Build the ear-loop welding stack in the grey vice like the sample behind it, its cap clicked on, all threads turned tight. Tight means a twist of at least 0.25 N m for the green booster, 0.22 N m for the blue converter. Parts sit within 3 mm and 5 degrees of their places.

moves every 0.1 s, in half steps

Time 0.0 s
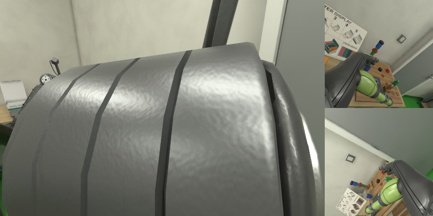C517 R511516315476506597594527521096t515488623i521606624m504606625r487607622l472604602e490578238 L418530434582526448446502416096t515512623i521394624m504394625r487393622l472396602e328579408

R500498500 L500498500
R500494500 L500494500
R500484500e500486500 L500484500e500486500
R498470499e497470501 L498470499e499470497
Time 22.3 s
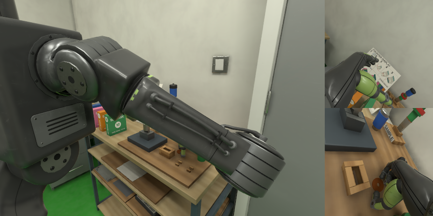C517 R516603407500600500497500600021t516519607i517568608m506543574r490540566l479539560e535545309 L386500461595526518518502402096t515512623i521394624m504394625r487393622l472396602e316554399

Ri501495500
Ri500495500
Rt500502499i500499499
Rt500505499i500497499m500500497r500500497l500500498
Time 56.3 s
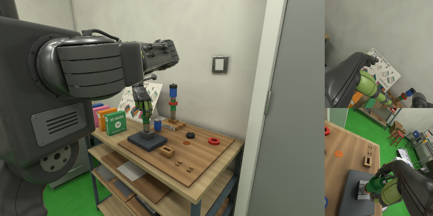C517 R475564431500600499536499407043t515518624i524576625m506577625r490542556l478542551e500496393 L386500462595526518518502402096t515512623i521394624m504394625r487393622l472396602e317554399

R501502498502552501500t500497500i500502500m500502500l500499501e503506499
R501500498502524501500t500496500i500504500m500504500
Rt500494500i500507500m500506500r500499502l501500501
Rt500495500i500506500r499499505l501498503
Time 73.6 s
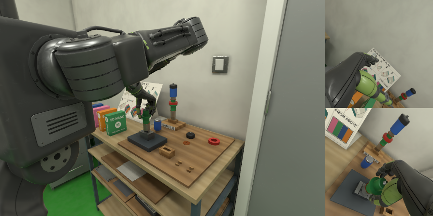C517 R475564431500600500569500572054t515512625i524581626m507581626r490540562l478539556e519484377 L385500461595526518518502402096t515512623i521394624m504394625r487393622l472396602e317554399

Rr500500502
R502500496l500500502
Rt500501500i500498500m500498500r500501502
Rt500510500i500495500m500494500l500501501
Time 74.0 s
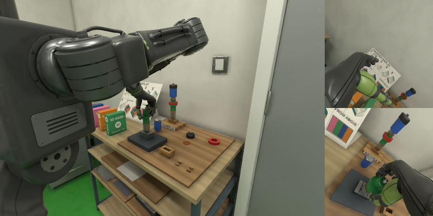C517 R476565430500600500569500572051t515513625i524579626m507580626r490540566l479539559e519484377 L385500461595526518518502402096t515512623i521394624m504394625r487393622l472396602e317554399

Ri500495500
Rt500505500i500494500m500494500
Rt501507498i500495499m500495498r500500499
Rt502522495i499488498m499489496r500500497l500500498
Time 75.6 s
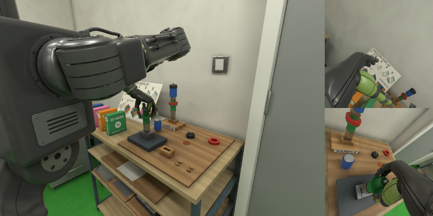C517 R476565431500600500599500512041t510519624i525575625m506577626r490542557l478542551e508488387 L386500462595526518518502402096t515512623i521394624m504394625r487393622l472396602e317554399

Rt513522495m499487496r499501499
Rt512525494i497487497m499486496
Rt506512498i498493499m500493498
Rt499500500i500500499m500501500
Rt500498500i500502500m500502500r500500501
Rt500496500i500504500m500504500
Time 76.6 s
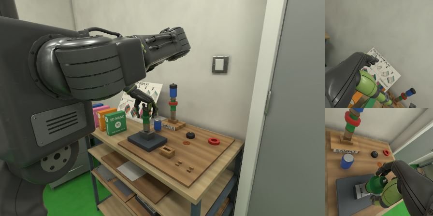C517 R475565430500600500599500511055t513512624i525582625m506582626r490541559l478540554e508488387 L385500461595526518518502402096t515512623i521394624m504394625r487393622l472396602e317554399

R502498496
R502496496t501502500m500499500
Rt501506501i500495500m500495500r500500502l500499502
R500496496m500495500
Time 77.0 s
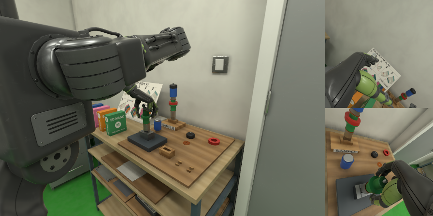C517 R476565430500600500599500511050t515514624i524579625m506579625r490540565l479539559e508488387 L385500461595526518518502402096t515512623i521394624m504394625r487393622l472396602e317554399

Ri500495500m500495500
Rt500501500i500499500m500499500
Rt501516497i499493499m500493498r500500498l500501499
Rt503531491i498486497m500486495r500500497l501500497
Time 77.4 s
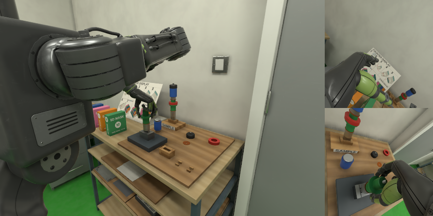C517 R475565430500600500599500511046t515516625i524577626m506577626r490540566l478539559e508488387 L385500461595526518518502402096t515512623i521394624m504394625r487393622l472396602e317554399

Rt504538487i498481496m499482494l501501497
Ri498481496m499482494r500500497
R502498496500514500500t504537487i498478495m499480493r500500497l501501498
R502498496500534500500l500500498
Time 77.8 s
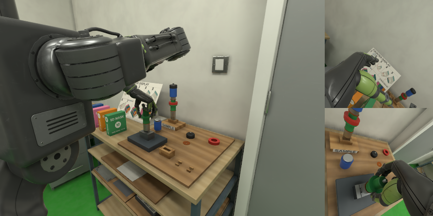C517 R475565430500600500600500507041t514520624i524576625m506576625r490540562l479540556e508488387 L385500461595526518518502402096t515512623i521394624m504394625r487393622l472396602e317554399

R501498498500546500500r500500497l500500498
R502498496500550500500t507535488i496481495m500481494l500500498
R502498496500550500500t511531491i496483496m500482495r500501497l500501498
R501498494499550502500t515528493i496485497m500484496l500501498e480498510
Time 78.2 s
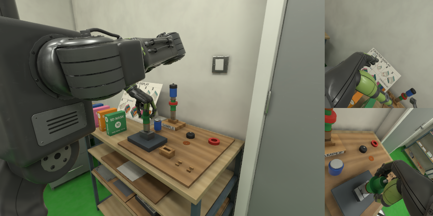C517 R476565431501600500597499477040t506520623i526575625m506576625r490540559l479540554e504492390 L385501462595526518518502402096t515512623i521394624m504394625r487393622l472396602e317554399

R501498494501538503500t517526494i496487497m499485496r500501498l500501498
R498498495500520500500t518523495i496488498m499486497r500501498e487492505
Rt518522495i496489498m499489497l500501499
Rt516520496m499492498r500501499
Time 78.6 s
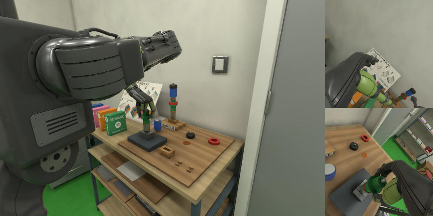C517 R475565430500600499590499457039t509520624i526576625m506573625r490541557l478541551e501490391 L385500461595526518518502402096t515512623i521394624m504394625r487393622l472396602e317554399

R504498502502502501500t513519496m500493498
Rt507509499i499494499m500497499
Rt499500500i501500500m501500500
Rt500498500i501502500m500502500
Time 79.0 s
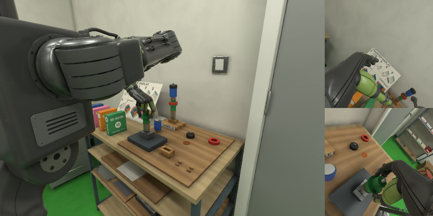C517 R475565430500600500590500457041t509519624i525576625m506574625r490542556l478542551e501490391 L385500461595526518518502402096t515512623i521394624m504394625r487393622l472396602e317554399

Rt500496500i500504500m500504500
Rt503493500i499507500m500507500r500499502l500499501
Rt505494500i499505500m500507500r500499503l501497503
Rt505497500i499500500m500503500r500499507l501498506
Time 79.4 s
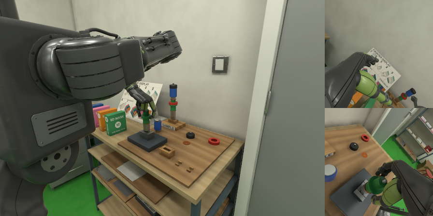C517 R475565430500600500590500456054t511512624i525583626m506581625r490541558l478541552e501490391 L385500462595526518518502402096t515512623i521394624m504394625r487393622l472396602e317554399

Rt503500500r500499506l500499504
Rt502502500m500499500l500500502
R503498499t501502500m500499500r500500504l500500504
Rt501506500i499495500m500490500
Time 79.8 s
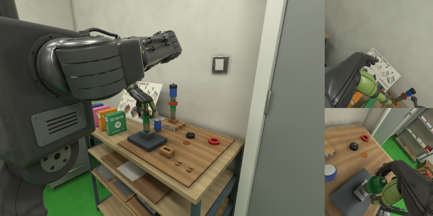C517 R475565430500600500590500456053t515513624i524581626m506581625r490540564l478539557e501490391 L385500461595526518518502402096t515512623i521394624m504394625r487393622l472396602e317554399

R503498499m500493500
Ri500495500
R501498498t500499501i500495500m500501500
Rt500507500m500495499r500500499l500500499
Rt502523496i499490498m500488497r500500497l501500498
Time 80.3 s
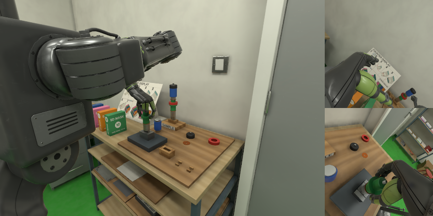C517 R476565430500600500590500456046t515515625i524575626m506576626r490540566l478539560e501490391 L385500461595526518518502402096t515512623i521394624m504394625r487393622l472396602e317554399

Rt503537489i498484496m500482494l501500497
Rt504539487i498482495m499482493r500500497
R501498498500510500500t504539487i498480495m499479493r500500497l501500497
R502498496500526500500i498479495
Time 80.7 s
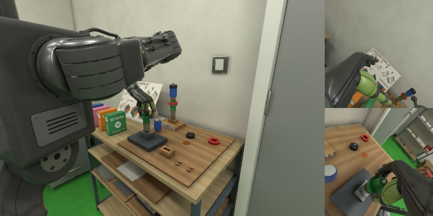C517 R476565431500600500589500454041t515518624i524575625m505574625r491540562l479539557e501490391 L385500462595526518518502402096t515512623i521394624m504394625r487393622l472396602e317554399

R502498496500538500500t503534490i498482496m500481494r500500497l500500498
R502498496500542500500t506533490m500482494r500500497l500500498
R500498496500542500500t509531492i497485497m500483495l500500498
R500498496500542500500t512526494i497488497m499485496r499501497l500501498
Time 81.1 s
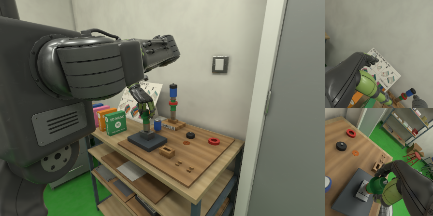C517 R476565431500600500574500433040t507518624i526573625m507575626r491540559l479540554e500493392 L386500462595526518518502402096t515512623i521394624m504394625r487393622l472396602e317554399

R498498495502532501500t515521496i496491498m499487497l500501498
Rt517518497i496492498m499489497
Rt516515498i497493499m499490497r500501499l500501499
R504498497500504500500t515516498i498491499m499489497l500501499
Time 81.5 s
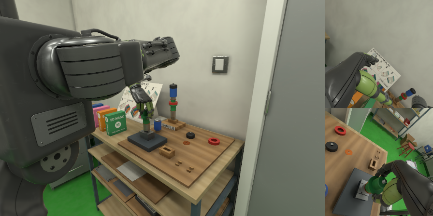C517 R475565430500600500563500422041t510518624i524575625m507574626r490541557l479541552e500494392 L385500461595526518518502402096t515512623i521394624m504394625r487393622l472396602e317554399

Rt513521496i497488498m499489497
Rt505511499i499494499m500496499
Rt499500500i500500499m500502501r500499500l500499501
R504498500t499498500i500503500m501504501
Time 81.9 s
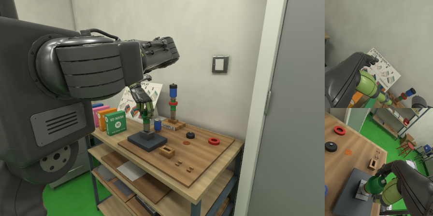C517 R475565430500600500562500422042t510517624i525575625m506573626r490541557l478541551e500494392 L385500461595526518518502402096t515512623i521394624m504394625r487393622l472396602e317554399

Rt500496500i500505500m501506500
Rt503495500i500506500m500507499r500499502l500500502
Rt505496500i500503500m500505499r500501505l500500503
Rt504499500i499501500m500502500r500501505l501499503
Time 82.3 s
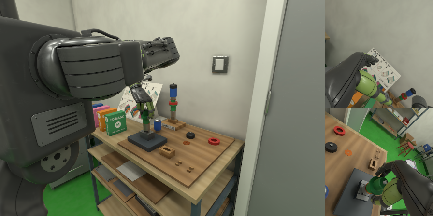C517 R476565431500600500561500421054t512512624i525581625m506580625r490540559l478541554e500494392 L385500462595526518518502402096t515512623i521394624m504394625r487393622l472396602e317554399

Rr500499504l500500502
Rt501501500r500498503l501498503
Rt501501500r500499503
Rl501499503
hold
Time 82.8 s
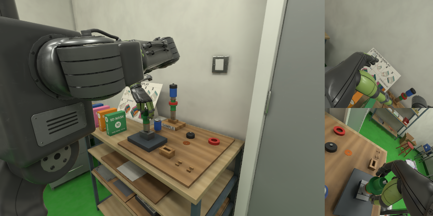C517 R476565431500600500561500421053t514513624i524581625m507581626r490539564l479538558e500494392 L385500462595526518518502402096t515512623i521394624m504394625r487393622l472396602e317554399

Rt500499500i500501500m500501500r500501501
R501482498m500502500r500501501l500500501
R501458498e493462496
R512440499503500499500i500501500e495444491
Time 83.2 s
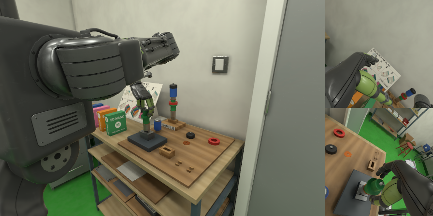C517 R476559431501600500561500421055t515512624i524581625m507582626r490540566l479539559e499491392 L386500462595526518518502402096t515512623i521394624m504394625r487393622l472396602e317554399

R529434505504498495500
R556456514506498492500
R581490522510496489500
R594514526511496486500
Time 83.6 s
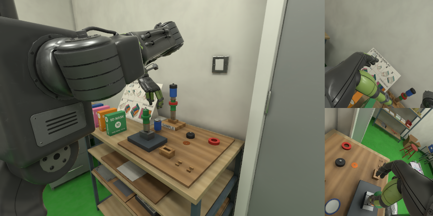C517 R490553435507600506563501422055t514512624i524582625m507582626r490540566l479539559e502484389 L385500461595526518518502402096t515512623i521394624m504394625r487393622l472396602e317554399

R598518528512496484500
R597518525514496485500
R595520520514494485500
R595524511514494485500
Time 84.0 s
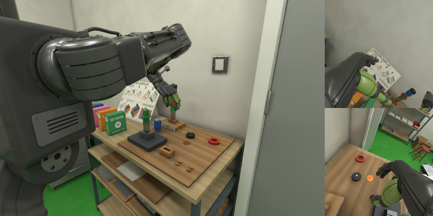C517 R511558442517597517566501425055t514512624i524582625m507582626r490540566l479539559e508486386 L385500462595526518518502402096t515512623i521394624m504394625r487393622l472396602e317554399

R596530500515496483500
R594538486515496483500
R590542475514494485500
R586544466514496485500e552528463
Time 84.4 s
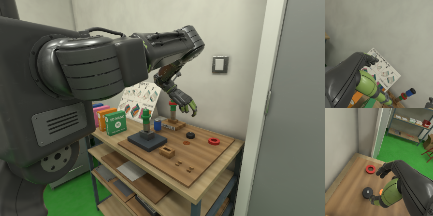C517 R531566440528592528569501427055t514512624i524582625m507582626r490540566l479539559e517489381 L386500461595526518518502402096t515512623i521394624m504394625r487393622l472396602e317554399

R581546457512496484500e558542455
R580550455512496484500e557546448
R580550455514496485500e550546447
R580550455514496485500e548554443
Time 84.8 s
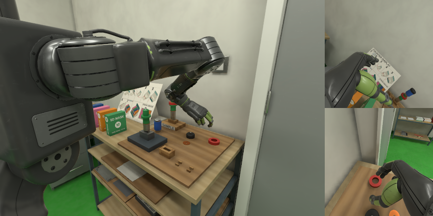C517 R549577431537585538571501430055t514512624i524582625m507582626r490540566l479539559e529498370 L386501461595526518518502402096t515512623i521394624m504394625r487393622l472396602e317555399

R578550454512496484500e542550447
R561550465510496489500e524540465 Le500498500
R535554479505498494500
R512538493
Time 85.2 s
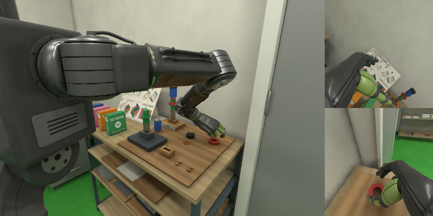C517 R561589426542580543572500431055t514512624i524582625m507582626r490540566l479539559e535508362 L386500461595526518518502402096t515512623i521394624m504394625r487393622l472396602e316554399

R502516496501500498500
hold
hold
hold
hold
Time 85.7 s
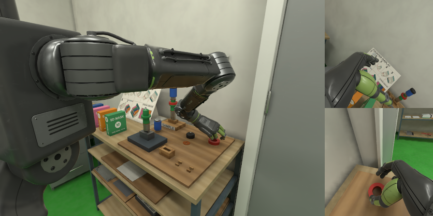C517 R561590426542580544572500431055t514512624i524582625m507582626r490540566l479539559e535509362 L386500461595526518518502402096t515512623i521394624m504394625r487393622l472396602e317554399

hold
Rt501496501i499504501m499494498
Rt500489501i496512501m498478487
Rt500482500i494516500m499466469
Rt500481498i494517498m500469457
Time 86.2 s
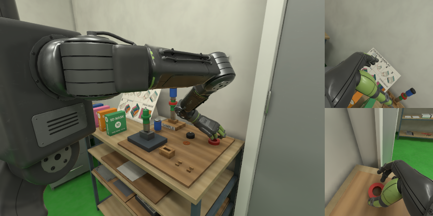C517 R561590426542580544572500431060t515501625i520593627m505560612r490540566l479539559e535509362 L386500461595526518518502402096t515512623i521394624m504394625r487393622l472396602e317554399

Rt501486498i495512497m502483467
hold
Rt500497499m500498493
Rm500500495
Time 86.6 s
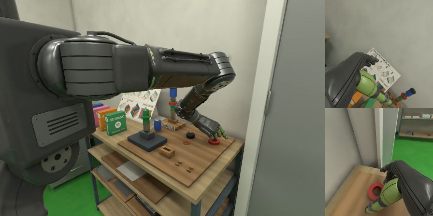C517 R561590426542580544572500431069t515488623i515602625m506543579r490540566l479539559e535509362 L386500461595526518518502402096t515512623i521394624m504394625r487393622l472396602e317554399

Rt500502500i500499500
R498506499t500516501i500489500
R496520500m500500499
R496530500t500508501i500492499
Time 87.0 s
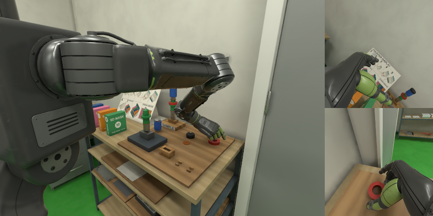C517 R560592426542580544572500431052t515500624i515592626m506543575r490540566l479539559e534511363 L386500461595526518518502402096t515512623i521394624m504394625r487393622l472396602e317554399

R498532499t500505500
R498530499t500505500i500498500
R498522499t500513500i500491500m500500498r500500499l500501499
R499512497t500505500i500495500m500500499r499500500l500501500
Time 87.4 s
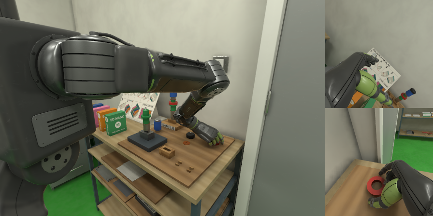C517 R560599426542580544572500431043t515507624i515587625m506543574r490540566l479539559e532515365 L386500461595526518518502402096t515512623i521394624m504394625r487393622l472396602e317554399

Rt500499500i500499500m500500501
Rm500500501r500500501l500500501
R501500498t499506500i499495500
R501500498t499501500i499496500
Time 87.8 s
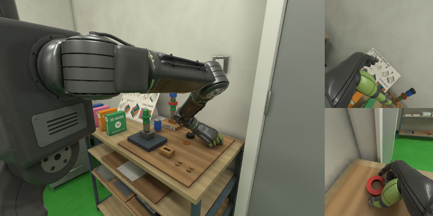C517 R560599426542580544572500431041t516508624i515585625m506543574r490540566l478539560e532515365 L386500461595526518518502402096t515512623i521394624m504394625r487393622l472396602e317554399

Rt499507500i500493500m500500499r500500499l501500499
Rt500514499i501487499m500500497r500500497l501500497
Rt500522497i502480497
Rt500520497i502482497m500500497r500500497
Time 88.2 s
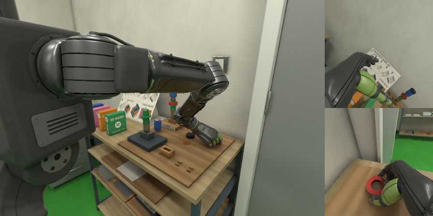C517 R560599426542580544572500431032t516514624i515578625m506543572r490540564l479539557e532515365 L386500461595526518518502402096t515512623i521394624m504394625r487393622l472396602e317554399

Rt500522496i502480496m500500497r500500497l500500498
Rm500500497l500500498
Ri502479496m500500497r500500497l501501498
Rm500500497r500500497l501501498
hold
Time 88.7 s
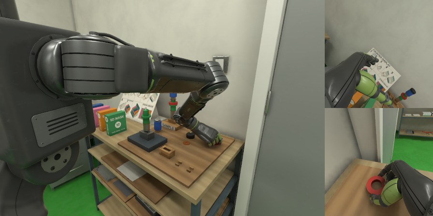C517 R560599426542580544572500431031t516515624i515578625m506543568r490540561l479540555e532515365 L385500461595526518518502402096t515512623i521394624m504394625r487393622l472396602e317554399

R502494496500498500500m500500497r500501497l500500498
R502472496500496500500
R501442498500490500500t501521497m500501497l500500498
R501414498500482500500
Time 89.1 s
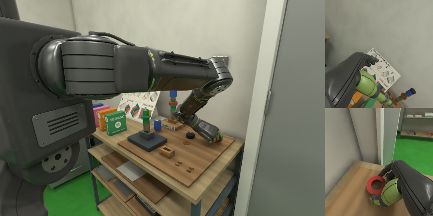C517 R560593426540580545575500434031t515515624i515578625m506544564r490541557l479540552e535511363 L386500462595526518518502402096t515512623i521394624m504394625r487393622l472396602e317554399

R499398497500476500500r499501499l500501499
R486396497500472500500
R467402499500468500500e518442453
R441422502500468500500t503521496r500501499e509452469
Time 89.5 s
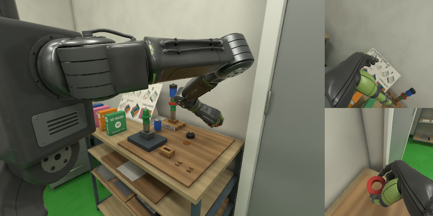C517 R556572426530580552587500451031t515515624i515578625m506544563r490542557l478541551e541498351 L386500461595526518518502402096t515512623i521394624m504394625r487393622l472396602e317554399

R422440504500470500500e501462485
R409454504500472500500
R406456505500474500500
R404458504500472500500
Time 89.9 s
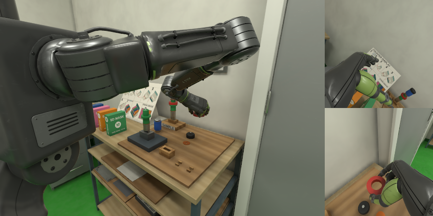C517 R537561427518580557596500471031t515515624i515578625m506544563r490542556l478541551e540491349 L386500461595526518518502402096t515512623i521394624m504394625r487393622l472396602e317554399

R404460504502472501500
R404464504502472501500
R402468505500472500500
R399472506500472500500e478476536
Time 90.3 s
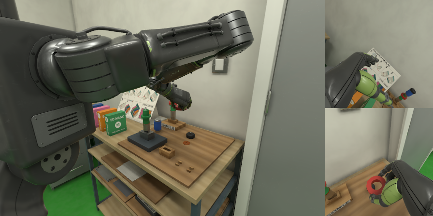C517 R516553428505580560600500492031t515515624i515578625m506544563r490542556l478541551e538487353 L386500461595526518518502402096t515512623i521394624m504394625r487393622l472396602e317554399

R399476506500472500500e474476540
R397480505500472500500e472482544
R398482504500472500500e469486545
R400482505502472501500e464486547
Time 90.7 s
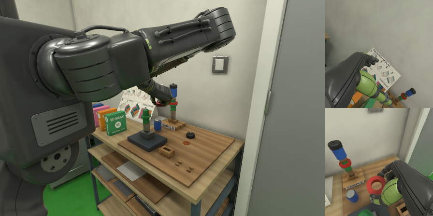C517 R493549429493580560599499513031t515515624i515578625m506544563r490542556l478541551e531482363 L385500462595526518518502402096t515512623i521394624m504394625r487393622l472396602e317554399

R406486505501474503500
R429502503499480502500
R455516500500486500500
R481512497
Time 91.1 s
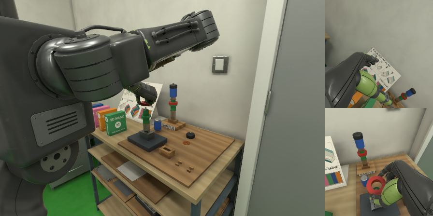C517 R477549430484580558596500527031t516515624i515578625m506544563r490542556l478541551e524482371 L385500462595526518518502402096t515512623i521394624m504394625r487393622l472396602e317554399

R497504496
hold
hold
R502510496501500503500
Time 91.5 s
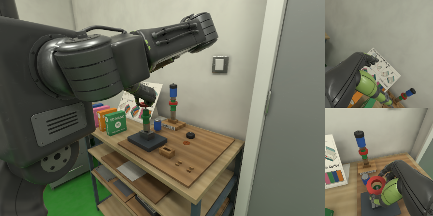C517 R476550430483580558596500528031t516515624i515578625m506544563r490542556l478541551e524483372 L386500461595526518518502402096t515512623i521394624m504394625r487393622l472396602e317554399

R504522497
R504524497
R504520497
R502526496
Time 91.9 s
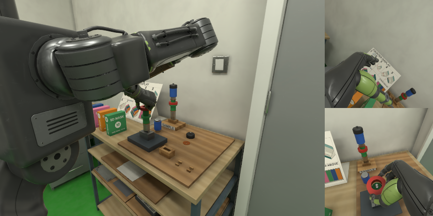C517 R476555430482579558596501528031t516515624i515578625m506544563r490542556l478541551e525486373 L385500462595526518518502402096t515512623i521394624m504394625r487393622l472396602e317554399

R502534496
R502530496t503521496
R502524496
R502512496
